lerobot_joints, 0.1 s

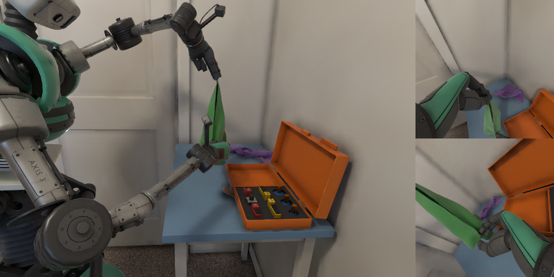R joints 30 35 -36 101 76 -27 53, 555 -11 895, 2 98 -21, 99 -5 -14, 17, tips 15 31 124, 24 63 126, 6 63 125, -10 40 66, -22 39 60. L joints 126 12 -98 84 68 -107 139, 586 27 1137, 46 -7 -88, -37 -92 -12, 0, tips 14 -43 125, 24 -47 125, 6 -52 126, -10 -43 56, -22 -42 50. Torso joints 222. Base. Camera 242 -723 1175, 37 87 -31, 92 -38 3
{"right_j1.pos": 30.1, "right_j2.pos": 34.9, "right_j3.pos": -35.5, "right_j4.pos": 100.7, "right_j5.pos": 75.5, "right_j6.pos": -26.7, "right_j7.pos": 53.2, "right_grip.pos": 18, "right_thumb_x.pos": 15.1, "right_thumb_y.pos": 31.2, "right_thumb_z.pos": 124.2, "right_index_x.pos": 23.7, "right_index_y.pos": 63.0, "right_index_z.pos": 125.7, "right_middle_x.pos": 6.3, "right_middle_y.pos": 63.0, "right_middle_z.pos": 125.1, "right_ring_x.pos": -9.9, "right_ring_y.pos": 40.1, "right_ring_z.pos": 66.1, "right_little_x.pos": -21.7, "right_little_y.pos": 39.2, "right_little_z.pos": 60.1, "left_j1.pos": 126.3, "left_j2.pos": 11.8, "left_j3.pos": -97.7, "left_j4.pos": 84.4, "left_j5.pos": 68.1, "left_j6.pos": -107.0, "left_j7.pos": 138.8, "left_grip.pos": 0, "left_thumb_x.pos": 14.2, "left_thumb_y.pos": -43.4, "left_thumb_z.pos": 125.0, "left_index_x.pos": 24.3, "left_index_y.pos": -47.1, "left_index_z.pos": 124.6, "left_middle_x.pos": 5.9, "left_middle_y.pos": -52.3, "left_middle_z.pos": 126.4, "left_ring_x.pos": -9.9, "left_ring_y.pos": -43.4, "left_ring_z.pos": 55.6, "left_little_x.pos": -21.9, "left_little_y.pos": -41.7, "left_little_z.pos": 50.5, "t1.pos": 222.2, "forward.pos": 0.0, "left.pos": 0.0, "turn_left.pos": 0.0}

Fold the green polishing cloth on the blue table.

{"right_j1.pos": 30.4, "right_j2.pos": 34.3, "right_j3.pos": -35.7, "right_j4.pos": 101.5, "right_j5.pos": 72.5, "right_j6.pos": -27.2, "right_j7.pos": 56.1, "right_grip.pos": 17, "right_thumb_x.pos": 15.2, "right_thumb_y.pos": 31.1, "right_thumb_z.pos": 124.2, "right_index_x.pos": 23.7, "right_index_y.pos": 62.9, "right_index_z.pos": 125.3, "right_middle_x.pos": 6.3, "right_middle_y.pos": 63.2, "right_middle_z.pos": 125.5, "right_ring_x.pos": -9.9, "right_ring_y.pos": 40.1, "right_ring_z.pos": 66.2, "right_little_x.pos": -21.1, "right_little_y.pos": 39.2, "right_little_z.pos": 59.4, "left_j1.pos": 126.3, "left_j2.pos": 11.8, "left_j3.pos": -97.7, "left_j4.pos": 84.4, "left_j5.pos": 68.1, "left_j6.pos": -107.0, "left_j7.pos": 138.8, "left_grip.pos": 0, "left_thumb_x.pos": 15.8, "left_thumb_y.pos": -55.4, "left_thumb_z.pos": 120.9, "left_index_x.pos": 22.4, "left_index_y.pos": -42.4, "left_index_z.pos": 123.4, "left_middle_x.pos": 5.5, "left_middle_y.pos": -45.2, "left_middle_z.pos": 122.9, "left_ring_x.pos": -10.0, "left_ring_y.pos": -43.6, "left_ring_z.pos": 55.4, "left_little_x.pos": -21.3, "left_little_y.pos": -41.2, "left_little_z.pos": 50.9, "t1.pos": 222.2, "forward.pos": 0.0, "left.pos": 0.0, "turn_left.pos": 0.0}
